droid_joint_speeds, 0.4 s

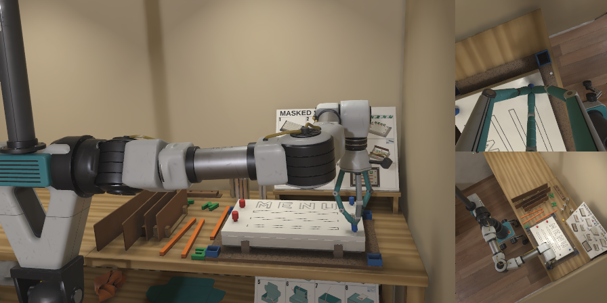R joints 67 98 -61 96 93 -92 -131, 381 -696 111, 0 0 -100, -65 76 0, 1, tips 0 -6 199, 6 4 199, -6 4 199. Torso joints 315. Base. Camera -780 -635 609, 94 23 -25, 22 -97 -6

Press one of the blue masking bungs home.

[-0.04, -0.01, -0.04, -0.04, 0.00, 0.07, -0.03, 1.00, 0.000, 0.000, 0.000, 0.000, -0.001, 0.000, 0.000, 0.000, 0.000, -0.001, 0.000, 0.000, 0.000]
